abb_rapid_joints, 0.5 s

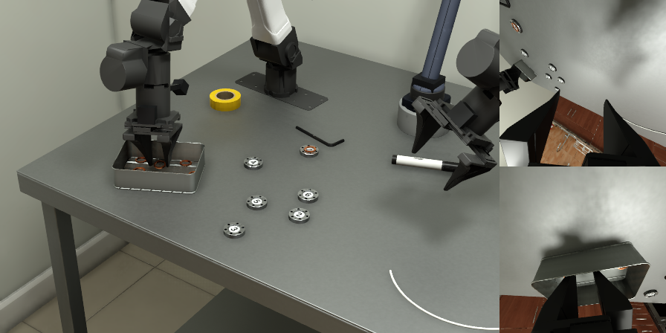R joints 4 21 104 42 82 -28, 429 -275 15, 23 15 -96, -54 84 0, 28. L joints 20 -32 140 35 74 19, 262 162 98, 45 -46 -77, 21 89 -40, 75. Camera 1264 657 771, -64 -56 -53, -65 76 0
T_ROB_R: MoveAbsJ [3.6,20.6,103.8,41.7,82.1,-28.4], vmax, fine, tool0;
T_ROB_R: g_MoveTo 28.0;
T_ROB_L: MoveAbsJ [19.8,-32.4,140.2,35.5,73.9,19.0], vmax, fine, tool0;
T_ROB_L: g_MoveTo 75.0;

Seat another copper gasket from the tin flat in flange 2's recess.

T_ROB_R: MoveAbsJ [3.6,20.4,104.2,41.3,82.1,-28.4], vmax, fine, tool0;
T_ROB_R: g_MoveTo 10.8;
